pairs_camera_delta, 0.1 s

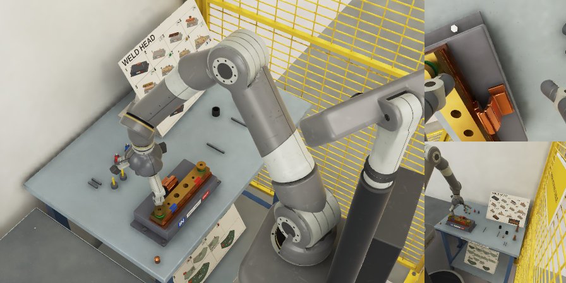R -186 129 1666, -1 66 75, -51 -65 56, 107, tips 0 -63 177, 30 122 159, 0 68 178, -30 124 157. Camera 1446, 0 -66 -75

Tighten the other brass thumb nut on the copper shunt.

position x=+17 y=+5 z=-4 rotation rx=+0.0 ry=+0.0 rz=-0.2 grip=+9 thumb thumb_x=+0 thumb_y=-9 thumb_z=-1 index index_x=+0 index_y=+3 index_z=-3 middle middle_x=+0 middle_y=+0 middle_z=+0 ring ring_x=+0 ring_y=+0 ring_z=+1
